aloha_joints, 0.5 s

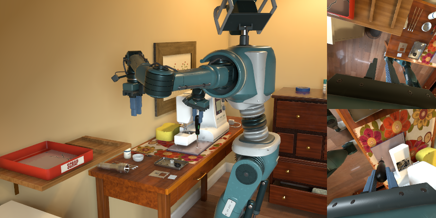R joints 86 41 -106 134 -111 93 -163, 311 -173 957, 12 -23 -97, 97 -17 16, 25. L joints 91 77 -79 123 97 -99 46, 359 328 1095, 1 0 -100, 1 -100 0, 24. Torso joints 470. Base. Camera -365 1397 1382, 48 -85 -21, -87 -49 -2
[1.585, 1.348, -1.379, 2.139, 1.685, -1.735, 0.808, 0.22, 1.497, 0.716, -1.854, 2.346, -1.942, 1.623, -2.847, 0.23, 0.470, 0.000, 0.000, 0.000]

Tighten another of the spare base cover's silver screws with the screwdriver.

[1.585, 1.348, -1.379, 2.139, 1.685, -1.735, 0.808, 0.23, 1.502, 0.739, -1.857, 2.347, -1.944, 1.619, -2.868, 0.00, 0.470, 0.000, 0.000, 0.000]
